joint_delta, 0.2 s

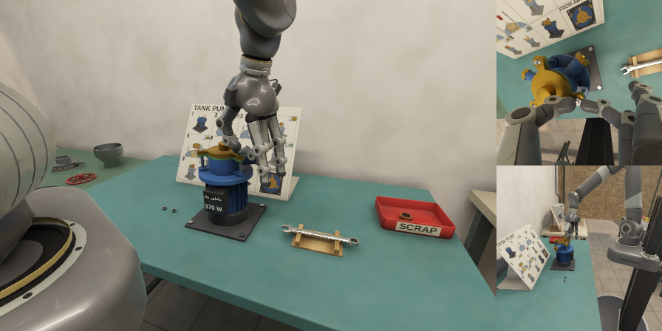R joints 28 7 33 125 0 56 67, 464 96 201, 1 26 -96, 5 -96 -26, 6, tips 0 -18 158, 30 96 176, 0 12 159, -30 99 175. Torso joints 732. Camera 104 -285 371, 66 66 -36, 70 -71 -2

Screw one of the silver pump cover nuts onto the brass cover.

R500502501499499499497504t500497500i500500500m500502500r500500500
